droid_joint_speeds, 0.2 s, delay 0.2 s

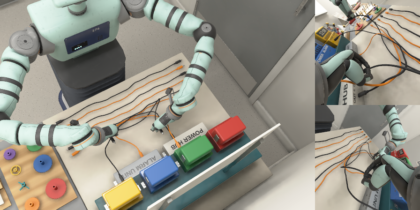R joints 83 60 -61 100 135 -77 -17, 489 -101 137, 0 0 -100, -2 100 0, 0, tips 14 32 90, 16 44 92, 5 38 53. L joints 86 57 -78 92 129 -60 -15, 520 98 58, -10 1 -99, -22 97 4, 0, tips 13 -33 90, 16 -44 92, 5 -37 53. Torso joints 219. Base. Camera 865 -222 1290, -32 27 -91, 51 86 8

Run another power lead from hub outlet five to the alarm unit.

[0.00, 0.00, 0.00, 0.00, -0.01, 0.00, 0.00, 1.00, 0.000, 0.000, 0.000, 0.000, 0.000, 0.000, 0.000, 0.000, 0.000, -0.09, -0.17, 0.02, -0.32, 0.06, -0.03, -0.22, 1.00, 0.000, 0.000, 0.000, 0.000, 0.000, 0.000, 0.000, 0.000, 0.000, 0.002, 0.000, 0.000, 0.00]
